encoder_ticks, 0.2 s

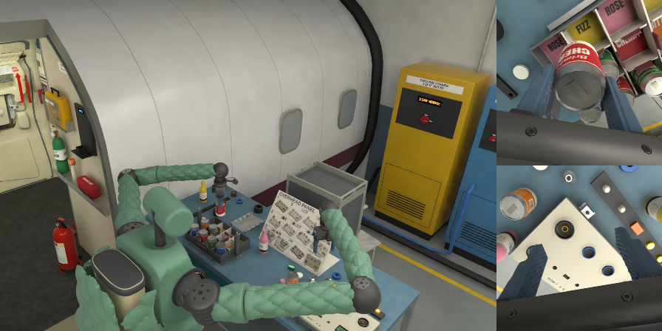R joints 113 55 -105 108 103 -89 -8, 738 -289 241, 0 0 -100, 87 -49 0, 76. L joints 90 66 -81 116 93 -98 6, 680 367 202, 1 1 -100, -70 -72 -1, 51. Torso joints 663. Base. Camera -604 -1103 1447, 63 62 -46, 71 -70 3
3328,2669,850,3282,3220,1040,1952,76,3075,2798,1130,3367,3111,929,2118,51,663,0,0,2048

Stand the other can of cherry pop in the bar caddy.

3329,2668,851,3282,3220,1039,1951,76,3081,2785,1121,3426,3123,937,2189,43,662,0,0,2048
